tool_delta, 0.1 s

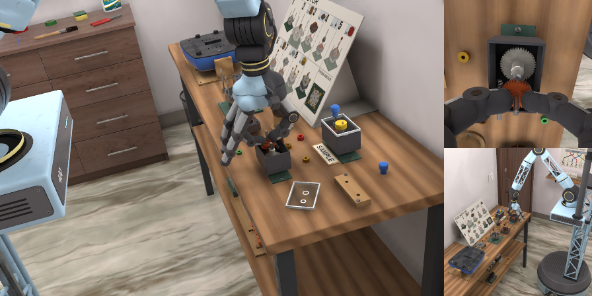R 14 546 915, 2 100 0, -97 2 -24, 8, tips 0 -18 158, 30 108 170, 0 13 160, -30 95 176. Camera 615, -8 51 86, 99 16 0

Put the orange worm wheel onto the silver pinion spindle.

R499500502500500500492t500504498i500500500m500495497r500500500
